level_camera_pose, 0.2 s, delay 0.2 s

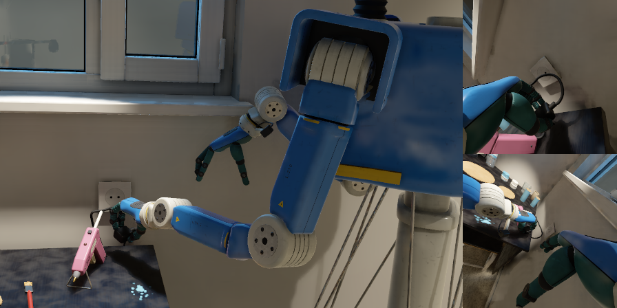R 4 423 1426, 0 100 0, -99 0 13, 96, tips 15 -12 123, 21 106 124, 4 106 125. L -230 563 1389, -35 84 42, 67 53 -51, 32, tips 15 -23 124, 20 -70 125, 4 -70 125. Camera 630, 1 24 97, 100 -6 0
R501606607500600500401500513096t500500500i500500500m500500500 L442641597465584542567553449032t500500500i500500500m500500500

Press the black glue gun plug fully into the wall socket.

L442638600471574560579554471017t502475493i500515496m500508498
